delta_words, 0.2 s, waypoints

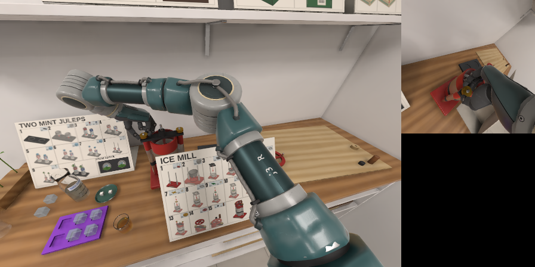R -217 308 398, 0 100 1, 75 -1 66, 21, tips 16 28 124, 24 63 125, 7 66 125, -10 43 56, -22 42 51. Base. Head -14 37. Camera 572, 0 61 79, 100 0 0

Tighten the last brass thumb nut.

R near 1 ccw 8 open 2t500498500i500501500m500502500r500499500l501499501 B500500500
